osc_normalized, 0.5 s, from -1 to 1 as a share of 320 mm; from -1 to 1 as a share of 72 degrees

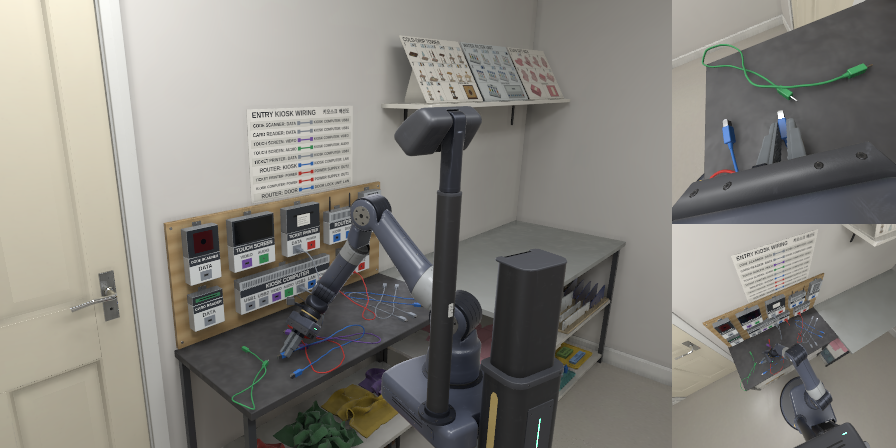R 440 338 29, -13 68 -72, 98 20 1, 11. Base. Camera -828 842 820, 85 -46 -27, -48 -88 0

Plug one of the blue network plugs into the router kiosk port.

[0.003, -0.129, 0.375, -0.040, -0.001, -0.178, 1.00, 0.000, 0.000, 0.000]
